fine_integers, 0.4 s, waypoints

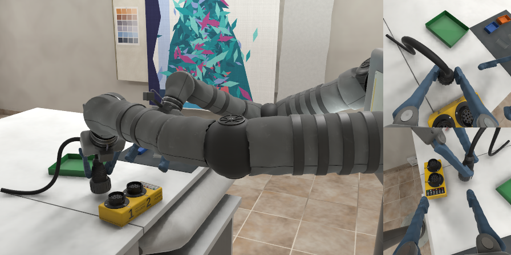R 659 -107 83, 28 60 -74, 91 -42 0, 105. L 776 -52 76, 36 -52 -78, -83 -56 -1, 37. Camera 379 835 487, 15 -94 -30, -99 -16 -1
65907,-10682,8279,-22108,-14127,-8475,10457,77575,-5151,7649,23842,-12678,8513,3690

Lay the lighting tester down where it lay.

72597,-13441,8903,-21670,-13070,-9854,10457,77535,-5138,5620,23845,-12661,8462,2910
